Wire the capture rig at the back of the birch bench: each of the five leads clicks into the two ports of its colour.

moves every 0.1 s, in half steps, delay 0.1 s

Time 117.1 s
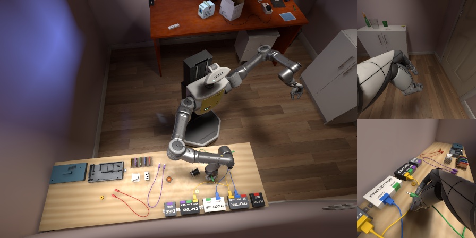C563 R550811283514587454403504477000t518541622i519562623m507549568r489547560e489741318 L720775431517582445404500471016t515472634i516426636m507453580r489457571e674756534

R470562442532522504500t501513495
R480556450529514502500t501513495
R490544465521506500500t501513495
R496532475516502500500t501513495
R499520486510500499500t501513495
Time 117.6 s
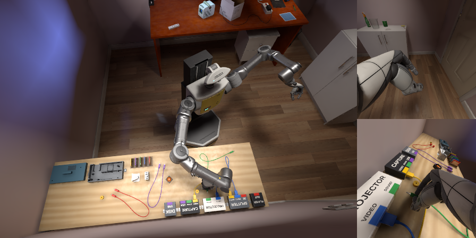C563 R543827269504597477400503497000t518541622i519562623m507549568r489547560e493752315 L720775430517582445404500471016t515472634i516426636m507453580r489457571e674756534

R499510493505498498500t501513495
R499504497t500513495
Rt500513495
Rt500513494
Rt500513494
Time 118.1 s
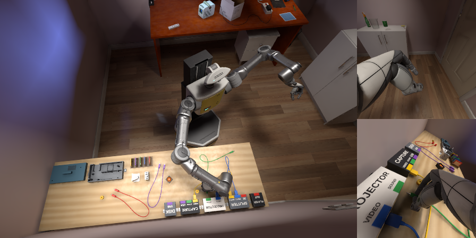C563 R543830267504598483400504497000t518541623i519562623m507549568r489547560e495754314 L720775431517582445404500471016t515472634i516426636m507453580r489457571e674756534

Rt500513495
Rt500513495
Rt500513495
Rt500513495
R498498499t500513495
R500500491498502504500t500513495
R501500485499502506500t500513495
R502500488t500513494
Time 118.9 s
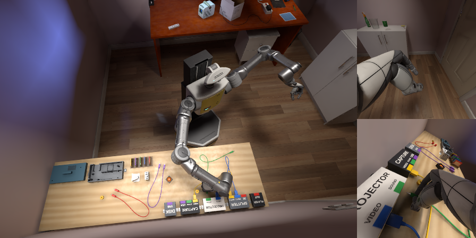C563 R543830266503598482400503497000t518541622i519562623m507549568r489547560e496755314 L720775431517582445404500471016t515472634i516426636m507453580r489457571e674756534

R500498491t500513494
R499498493t500513495
R499498493t500513495
R498500495t500513495
R497500496t500513495
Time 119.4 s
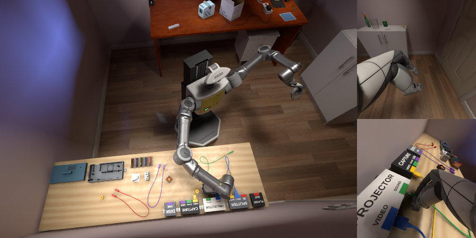C563 R543830263501598482400501498000t518541622i519562623m507549568r489547560e499755313 L720775431517582445404500471016t515472634i516426636m507453580r489457571e674756534

R496500498t500513495
Rt500513495
R498498499t500513494
R501494498t500513494
R500496496t500513495
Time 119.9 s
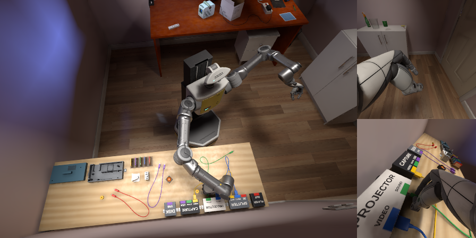C563 R543830262501598482400501497000t518541622i519562623m507549568r489547560e499755313 L720775431517582445404500471016t515472634i516426636m507453580r489457571e674756534

R498500495t500513495
Rt500513495
Rt500513495
Rt500513495
Rt500513495
Rt500513495
Rt500513495
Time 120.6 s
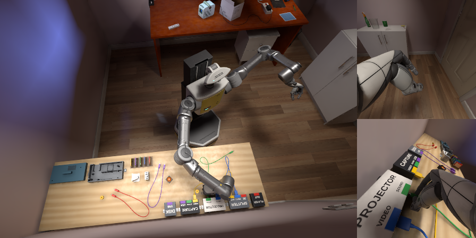C563 R544830262501598482400501497000t518541622i519562623m507549568r489547560e500756313 L720775431516582445404500471016t515472634i516426636m507453580r489457571e674756534

Rt500516493i503484492
R497502494t502525487i505476485m500500501r500500501
R499502490t503529484i506473481
R499502486t503530483i506472480m500500499
R500502484t503530484m500500499r500500499
R499502481t503530484
R500504479t503530484
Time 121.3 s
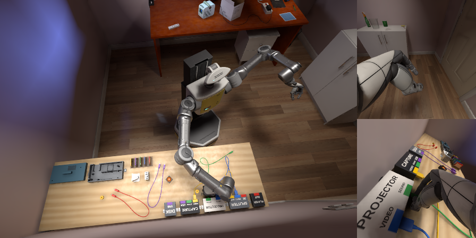C563 R544830260501598483400501498000t518542622i519561623m507549568r489547561e501756313 L720775431517582445404500471016t515472634i516426636m507453580r489457571e674756534

R499506481t503530484
R500506479t504530483
R500506479t504530483
Rt504530484
Rt504530484
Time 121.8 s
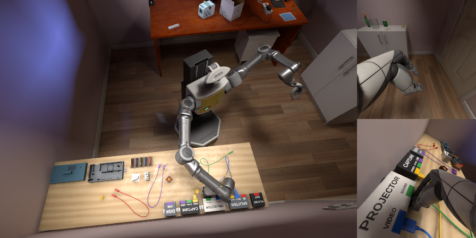C563 R544831259501598483400501498000t518542622i519561623m507549568r489546560e502757313 L720775431516582445404500471016t515472634i516426636m507453580r489457571e675756534

Rt504530484
Rt504530484
Rt504530484
R500504484t503528485i506474483
R498502492t503523489i505478487m500500499
R497498501t502517492i504483491r500501499
R498498504t501513495i502488494
R499498506t501510496i502490496
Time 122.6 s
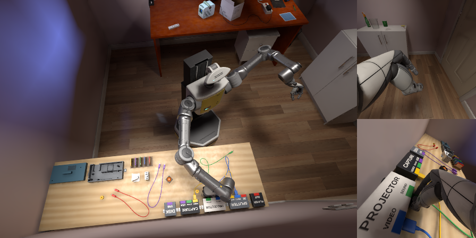C563 R544830259501598482400501497000t518541622i519561623m507549567r489547559e501756313 L720775430516582445404500471016t515472634i516426636m507453580r489457571e675756534

Rt501509497i502492497r500500501
R499498506t501507497m500500501
Rt501507497i501493497r500499501
Rt500506498i500494497
hold
Rt501505498i501495498m500500501
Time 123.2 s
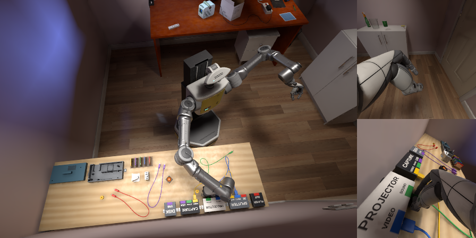C563 R544830259501598482400501498000t518541623i519562624m507549568r489547560e500756313 L720775430517582445404500471016t515472634i516426636m507453580r489457571e674756534

Ri501495498r500500501
Rm500500502
R499498502m500499502r500499502
hold
hold
hold
R499498502
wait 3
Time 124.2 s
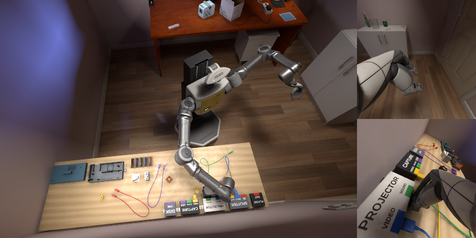C563 R544830259501598482400501497000t518541623i519562624m507548570r489546562e501756313 L720775431517582445404500471016t515472634i516426636m507453580r489457571e674756534

Rt501505498
Rt500502499i500498499
R498500504t500499500i500500501
Ri500501500
Rt500499500
R499500502t500499500i500501499
Rt500498500i500502500
Rt499494500i499505500m500500501r500500501
Rt499493500i499508500m500499505r500499504
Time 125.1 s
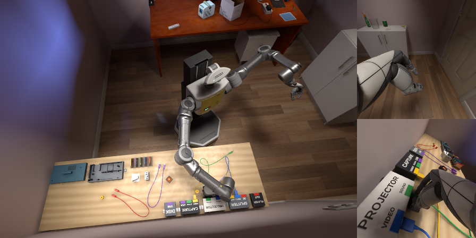C563 R544830259501598482400501497001t518539623i519564624m507548570r489546562e501756313 L720775431517582445404500471016t515472634i516426636m507453580r489457571e674756534

Ri499505500m500500506r500499506
Ri500501500m500500506r500499506
Rm500500505r500499504
Rr500499503
hold
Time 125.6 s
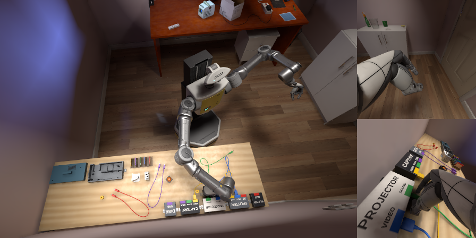C563 R544830259501598482400501497011t517532623i518570624m507547578r489544570e501756313 L720775431517582445404500471016t515472634i516426636m507453580r489457571e674756534

R498498499m500500501
R498494499
R499486502
R499470506
R497456510
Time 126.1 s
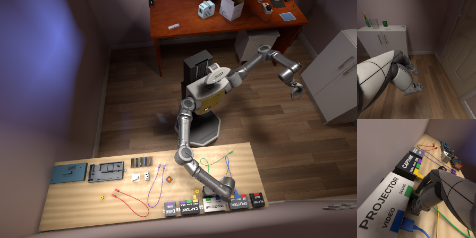C563 R544828259501598482400501497010t517532623i518570624m507547580r489543571e501755313 L720775430517582445404500471016t515472634i516426636m507453580r489457571e674756534

R495442518
R496432528e490454510
R497436530e495444513
R496448528e499448513
R498468517e504466509
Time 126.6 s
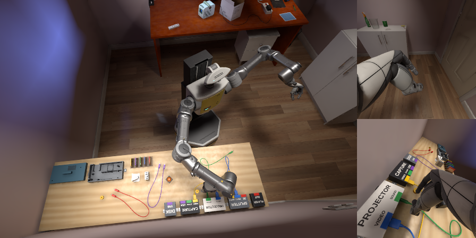C563 R543813265502598482400501497010t517532623i518570624m507547580r489543571e497745316 L720775431517582445404500471016t515472634i516426636m507453580r489457571e674756534

R496486507
R497498501
hold
hold
R500498504i500499500
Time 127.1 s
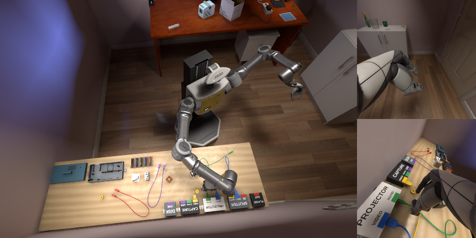C563 R543810267501598482400501497010t517532623i518570624m507547580r489543571e497740317 L720775430516582445404500471016t515472634i516426636m507453580r489457571e674756534

R507498516500494500500
R519496528498486499500
R531496542499476497500
R539494553501466498500
R541494562501458498500
